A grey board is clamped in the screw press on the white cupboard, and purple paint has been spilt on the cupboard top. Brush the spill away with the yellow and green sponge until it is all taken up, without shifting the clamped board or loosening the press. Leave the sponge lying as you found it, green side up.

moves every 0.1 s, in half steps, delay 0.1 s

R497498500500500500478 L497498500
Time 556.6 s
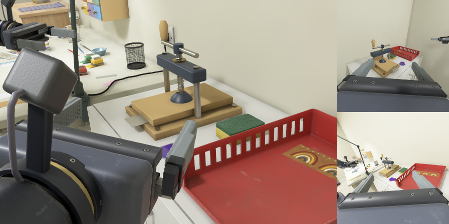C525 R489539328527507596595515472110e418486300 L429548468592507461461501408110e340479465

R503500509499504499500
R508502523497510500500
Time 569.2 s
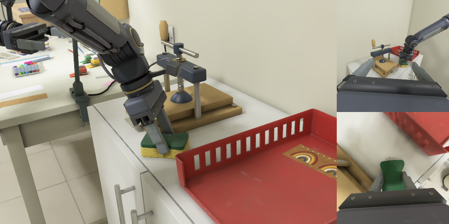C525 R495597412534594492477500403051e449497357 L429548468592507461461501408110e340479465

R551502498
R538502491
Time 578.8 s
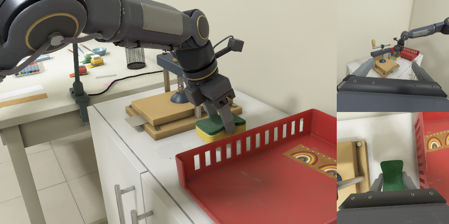C525 R525590419531594516545500411051e462512349 L429548468592507461461501408110e340479464

R494498497
R476498493
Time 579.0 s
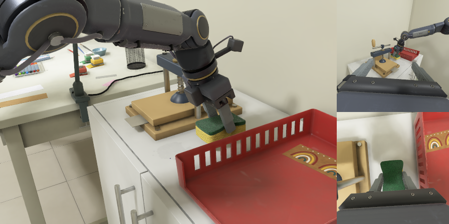C525 R525590419531594516545500411051e462512349 L429548468592507461461501408110e340479464

R454498487
R434496481
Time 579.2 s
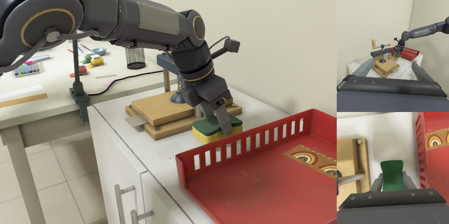C525 R521590419531594516545500411051e462511348 L429548468592507461461501408110e340479464

R423498478
R425500481
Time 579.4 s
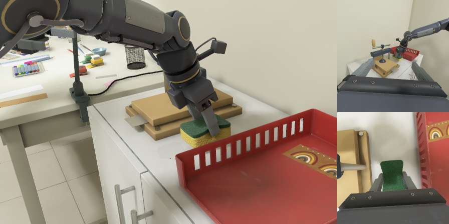C525 R514590416532594516545500411051e459506346 L429548468592507461461501408110e340479464

R435504482
R454514487
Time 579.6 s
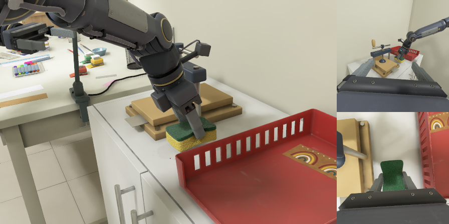C525 R506590415532593516545500411051e456502343 L429548468592507461461501408110e340479464

R470522490
R485524496
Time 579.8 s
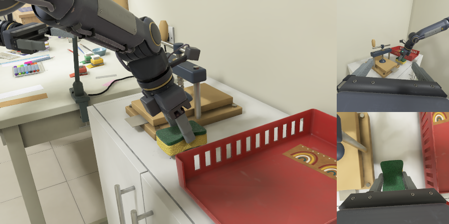C525 R502592413532594516545500411051e454500342 L429548468592507461461501408110e340479465

R493520498
R499516499
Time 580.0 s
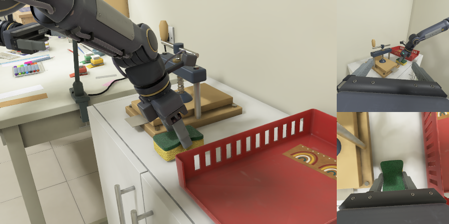C525 R501595413532594516545500411051e454500342 L429548468592507461461501408110e340479465

R501510499
R507506502
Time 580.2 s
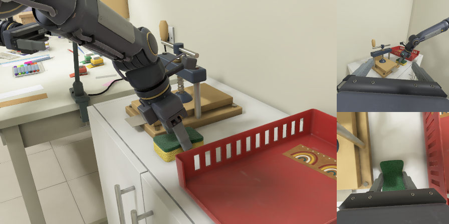C525 R501596413532594516545500411051e455500343 L429548468592507461461501408110e340479465

R514506506
hold
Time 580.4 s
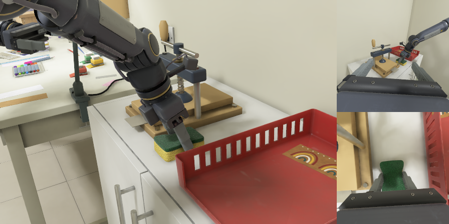C525 R502597414532594516545500411051e455501343 L429548468592507461461501408110e340479465

hold
R493502496
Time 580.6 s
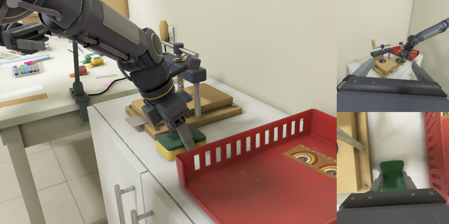C525 R503597414531594516545500411051e456502344 L429548468592507461461501408110e340479465

R486502491
R480502488
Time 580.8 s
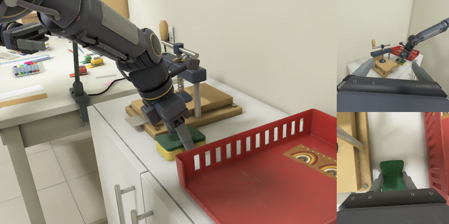C525 R502597414532594516545500411051e455501344 L429548468592507461461501408110e340479465

R479502487
R485502490
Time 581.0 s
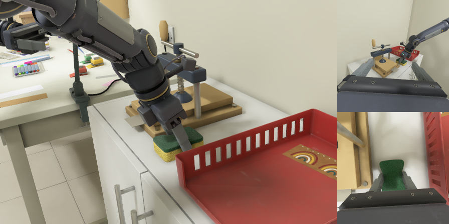C525 R500597413532593516545500411051e455500343 L429548468592507461461501408110e340479465

R493502496
R504502501
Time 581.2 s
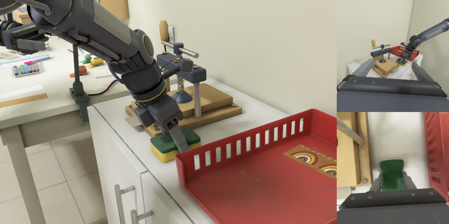C525 R499597412532593516545500411051e454499342 L429548468592507461461501408110e340479465

R514502506
R518502507
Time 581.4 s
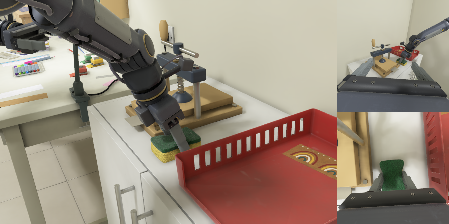C525 R500597413532593516545500411051e454500343 L429548468592507461461501408110e340479465

R520502509
R513502504
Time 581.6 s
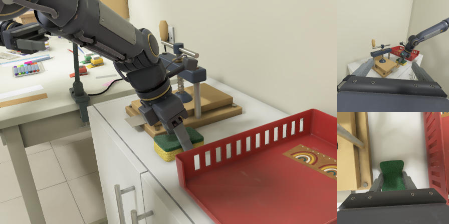C525 R502597414531594516545500411051e455501343 L429548468592507461461501408110e340479465

hold
R493502496
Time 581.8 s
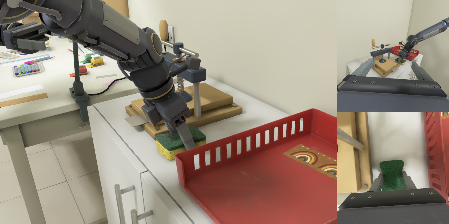C525 R503597414531594516545500411051e456502344 L429548468592507461461501408110e340479465

R485502490
R479502487
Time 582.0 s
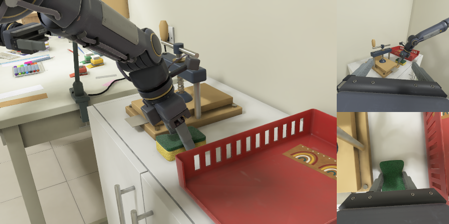C525 R502597414532594516545500411051e456502344 L429548468592507461461501408110e340479465

R479502487
R485502493
